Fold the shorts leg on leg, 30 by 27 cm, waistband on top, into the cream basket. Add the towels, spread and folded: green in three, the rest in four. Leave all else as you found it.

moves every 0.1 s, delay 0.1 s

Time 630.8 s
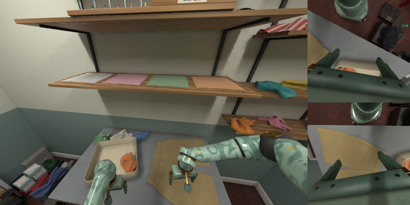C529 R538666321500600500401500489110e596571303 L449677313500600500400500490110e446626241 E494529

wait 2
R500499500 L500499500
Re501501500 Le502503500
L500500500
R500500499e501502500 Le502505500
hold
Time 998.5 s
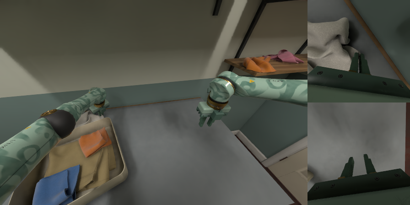C541 R562604327500600500600500508031e617536283 L405641379471594516563506577005e425569301 E500540

hold
hold
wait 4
L501502500
hold
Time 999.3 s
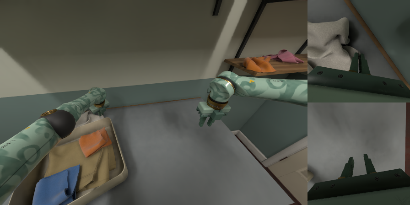C541 R562604327500600500600500508031e617536283 L405641379471594516563506577005e425569301 E500540

L501503500
hold
hold
hold
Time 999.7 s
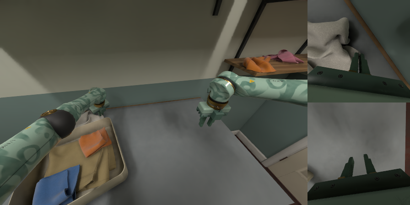C541 R562604327500600500600500508031e617536283 L405641379471594516563506577005e425569301 E500540

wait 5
L501502500
hold
L501503500
hold
hold
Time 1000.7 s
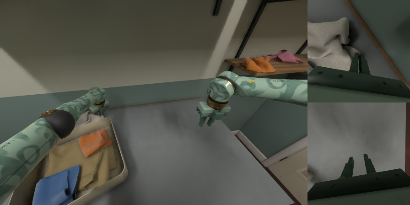C541 R562604327500600500600500508031e617536283 L406641379471594516563506577005e425569301 E500540

hold
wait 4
Le505500501
hold
hold
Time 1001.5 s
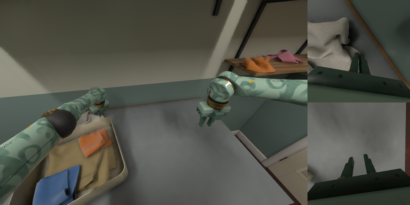C541 R562604327500600500600500508031e617536283 L405641379471594516563506577005e426569301 E500540

hold
hold
L501495500501499499500
L501486499
L499476496501498499500
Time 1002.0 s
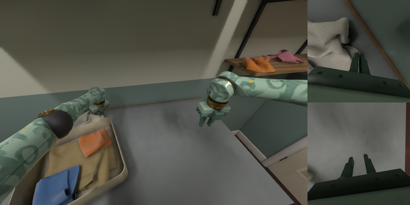C541 R562604327500600500600500508031e617536283 L406640379472594516563505578005e423569301 E500540

L500469494502497498500
L500467493502496498500
L500469491501496498500
L499469490501495499500
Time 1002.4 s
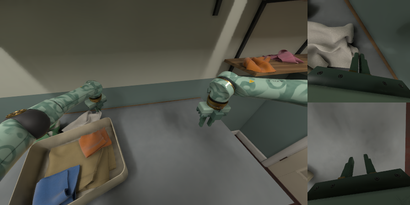C541 R562604327500600500600500508031e617536283 L406627377473594518559502581005e409565297 E500540

L499470489501495499500
L500477490501496499500
L500484493500497499500
L500492496
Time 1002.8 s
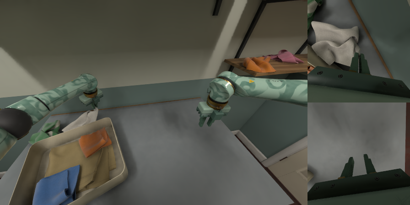C541 R562604327500600500600500508031e617536283 L406617373472594518554499584005e401560293 E500540

hold
hold
hold
hold
L507491500503499498500
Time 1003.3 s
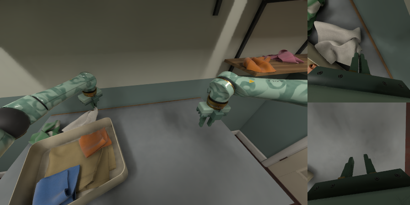C541 R562604327500600500600500508031e617536282 L406615372473595517553500585005e400560293 E500540

L516481501506499495500
L524473501508498492500
L530468501510498491500
L533466501511498490500
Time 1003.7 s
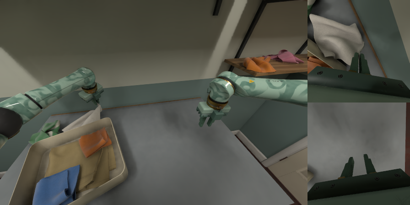C541 R562604327500600500600500508031e618536283 L412609373479595524551490585005e397558291 E500540

L534468500511498490500
L535469500509497492500
L537470500506496493500
L539471500504495495500
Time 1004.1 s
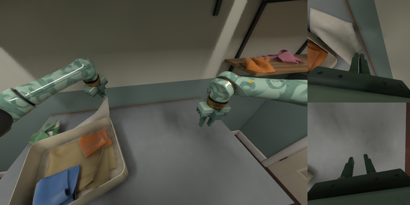C541 R562604327500600500600500508031e618536283 L429593373491591540544468584005e394554290 E500540

L540472500503495497500
L541473499502495498500
L540474498502494498500e522481513
L538475495503494498500
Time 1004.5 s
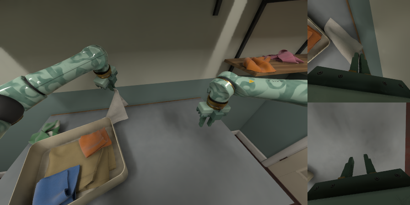C541 R562604327500600500600500508031e617536283 L446581373492590543536462585005e402549295 E500540

L535476492503495497500
L530477486500495497500
L526478481496494497500
L525479475494494496500
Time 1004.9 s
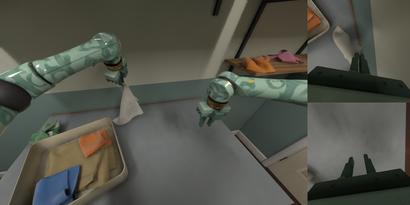C541 R562604327500600500600500508031e617536283 L461571368492589544527459587005e410541299 E500540

L525481471492494496500
L525482467491495496500
L525482463490495496500
L525483459490494496500
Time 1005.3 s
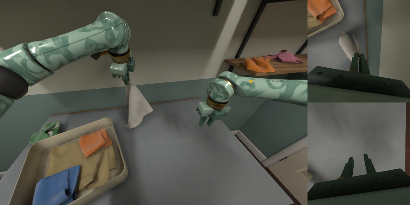C541 R562604327500600500600500508031e617536283 L472563356493594533517468593005e415531300 E500540

L523484458491494496500
L518488465493496497500
L511492476494497498500
L505497488
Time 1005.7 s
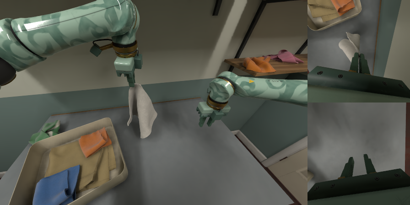C541 R562604327500600500600500508031e617536283 L480557340496597523508478597005e418520298 E500540

L502499496
hold
hold
hold
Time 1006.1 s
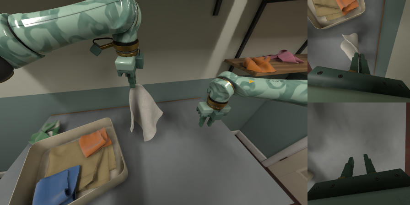C541 R562604327500600500600500508031e617536282 L481556338496598521507480598005e418519298 E500540

hold
B497496503
B491490507
B486483510
